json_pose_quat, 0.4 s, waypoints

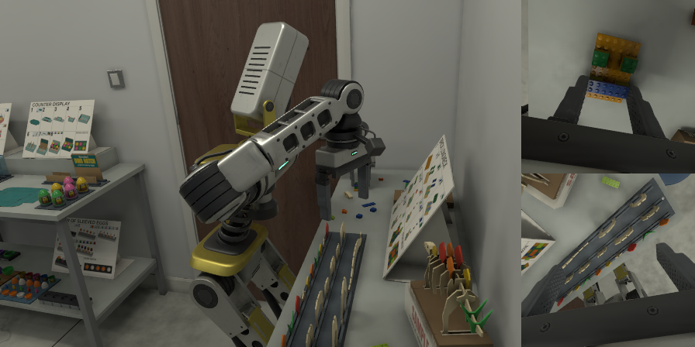R 339 -261 297, 0 0 -100, -41 -91 0, 110. L 222 503 25, 1 1 -100, 99 12 1, 47. Base. Camera 514 -1011 651, -40 85 -34, 92 39 -10
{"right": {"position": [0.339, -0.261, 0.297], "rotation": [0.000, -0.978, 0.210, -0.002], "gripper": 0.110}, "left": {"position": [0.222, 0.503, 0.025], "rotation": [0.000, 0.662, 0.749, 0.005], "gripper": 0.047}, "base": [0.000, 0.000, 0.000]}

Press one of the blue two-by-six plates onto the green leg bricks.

{"right": {"position": [0.340, -0.260, 0.298], "rotation": [-0.001, -0.978, 0.211, -0.001]}, "left": {"position": [0.222, 0.503, 0.024], "rotation": [0.001, 0.662, 0.749, 0.004], "gripper": 0.037}}
